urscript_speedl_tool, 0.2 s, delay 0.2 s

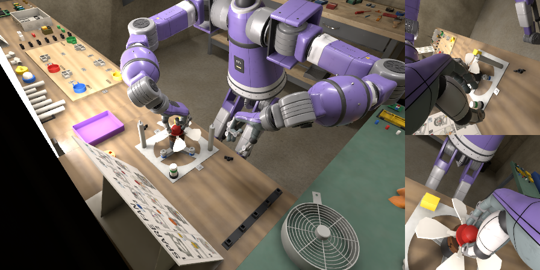R -68 615 667, 0 100 0, 85 0 53, 34, tips 14 22 125, 24 70 126, 5 71 126, -10 42 60. L 124 535 518, -37 91 -18, 44 0 -90, 39, tips 15 -20 124, 24 -74 125, 6 -74 125, -10 -40 66. Base. Camera 727, 3 70 72, 100 -4 0

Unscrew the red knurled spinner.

speedl(in_tool([-0.003, -0.002, -0.001, 0.02, 0.00, 2.04]), a=5) # right
rq_move(168) # right
set_thumb([0.000, 0.000, 0.000]) # right
set_index([0.000, 0.000, 0.000]) # right
set_middle([0.000, 0.000, 0.000]) # right
set_ring([0.000, 0.000, 0.000]) # right
speedl(in_tool([0.000, 0.000, 0.000, 0.00, 0.00, 0.00]), a=5) # left
rq_move(151) # left
set_thumb([0.000, 0.000, 0.000]) # left
set_index([0.000, 0.000, 0.000]) # left
set_middle([0.000, 0.000, 0.000]) # left
set_ring([0.000, 0.000, 0.000]) # left
set_base([0.000, 0.000, 0.00])
